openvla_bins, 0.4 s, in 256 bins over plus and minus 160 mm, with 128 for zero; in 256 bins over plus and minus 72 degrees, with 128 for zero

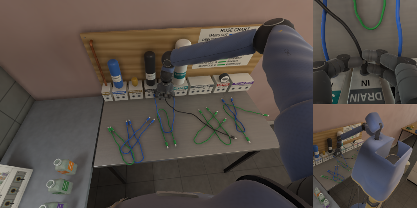R 55 -49 1058, -2 48 87, -100 -5 0, 2, tips 0 -16 158, 15 3 160, -15 14 160. Base. Head -9 51. Camera 884, 0 -62 -78

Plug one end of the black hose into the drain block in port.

128 128 128 128 128 128 31 128 105 140 128 156 138 128 149 137 128 128 128 128 128
